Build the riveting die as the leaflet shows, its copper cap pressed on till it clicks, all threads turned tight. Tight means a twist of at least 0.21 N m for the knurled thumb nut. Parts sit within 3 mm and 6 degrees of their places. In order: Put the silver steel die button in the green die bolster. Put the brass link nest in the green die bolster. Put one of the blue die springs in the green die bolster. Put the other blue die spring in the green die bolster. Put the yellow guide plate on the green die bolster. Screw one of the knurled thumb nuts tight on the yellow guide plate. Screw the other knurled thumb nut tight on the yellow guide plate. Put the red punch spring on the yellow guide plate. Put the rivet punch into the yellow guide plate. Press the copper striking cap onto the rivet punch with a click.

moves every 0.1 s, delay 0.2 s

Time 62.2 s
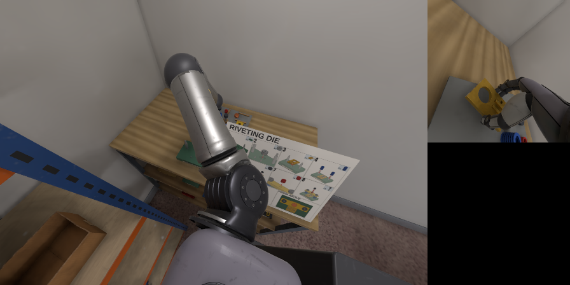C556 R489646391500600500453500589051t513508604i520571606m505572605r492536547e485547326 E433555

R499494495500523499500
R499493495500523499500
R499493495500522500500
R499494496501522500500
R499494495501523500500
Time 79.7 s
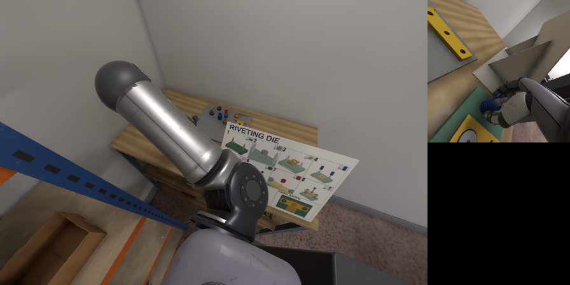C556 R497647334502600501591499459033t512516604i520562606m505562605r492535551e463540304 E433555

R501484502500498500500
R503477507500496500500r500500501
R505476518500490500500
R507479529500485500500
R508485538500480500500
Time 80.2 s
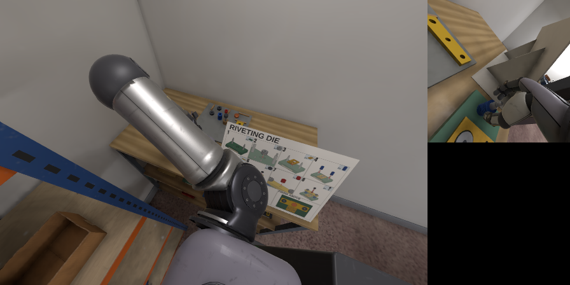C556 R498641336502600501592499462036t512515604i520564606m505564605r492534555e464537302 E433555

R509490541500478500500
R509493542500477500500
R510495542500477500500e511503516
R510496542500478500500
R510497542500478500500
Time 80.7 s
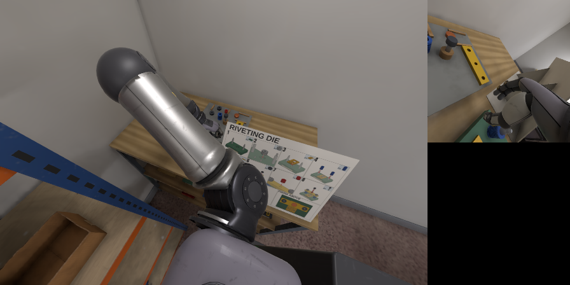C556 R502636355501600501600499496036t512515604i520564606m505564605r492534555e468536305 E433555

R510498542500477500500
R509498542500477500500
R509497542501477501500
R510497542501478501500
R510498542500478500500
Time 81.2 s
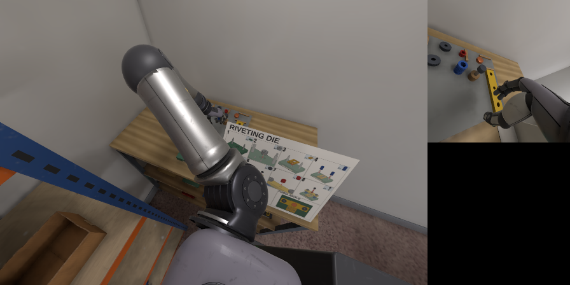C556 R506635373501600500596499527036t512515604i520564606m505564605r492534555e472538312 E433555

R510499542500478500500
R509502542500477500500
R509505541501478500500
R508511535501481500500
R506517525500486500500
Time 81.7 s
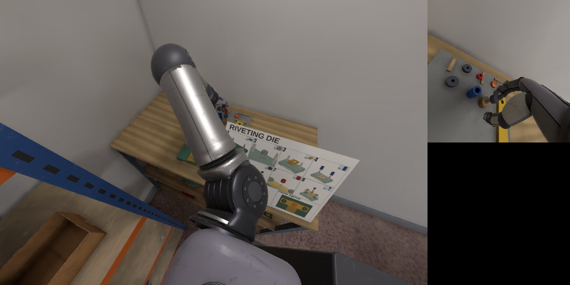C556 R510635392500600500581500559036t512515604i520564606m505564605r492534555e482541321 E433555

R503518515500492500500
R502516506501496500500
R500511501
R500508499
R500505499
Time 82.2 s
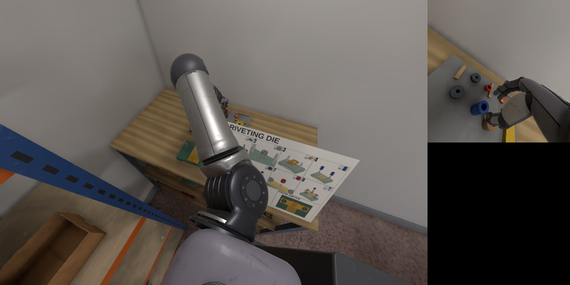C556 R512642401500600500570500571036t512515604i520564606m505564605r492534555e488548327 E433555

R500502499
hold
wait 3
R499502499
R499506499499500500500
R499510498e504507504
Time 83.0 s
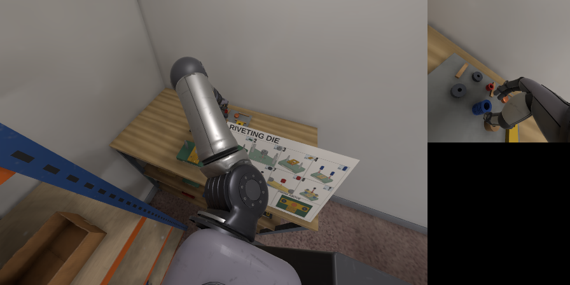C556 R512644401500600500570500571036t512515604i520564606m505564605r492534555e487550328 E433555

R499513498
R500512499
R500510499
R500507499
R500505499
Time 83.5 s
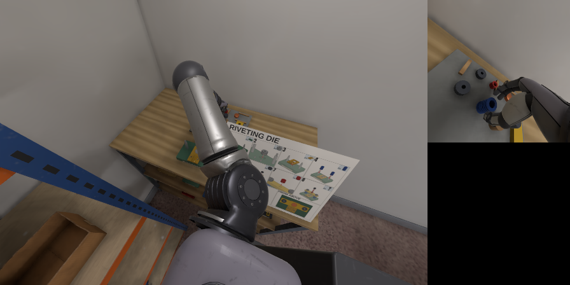C556 R511649401500600499570501571036t512515604i520564606m505564605r492534555e488553329 E433555

hold
hold
hold
Rt501504500i500495499m500496500
Rt501505500i500494499m500495500
Ri500495500
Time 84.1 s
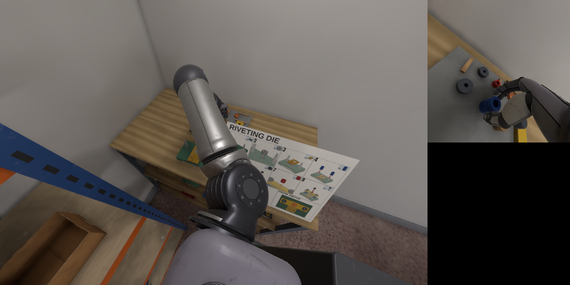C556 R512651401500600499570500571036t512515604i520564606m505564605r492534555e488555330 E433555

Rt500504500i500496500m500495500
Rt500503500i500497500m500495500
Rt500503500i500496500
Rt500503500i500496500m500495500
Rt500499500i500496500m500501500
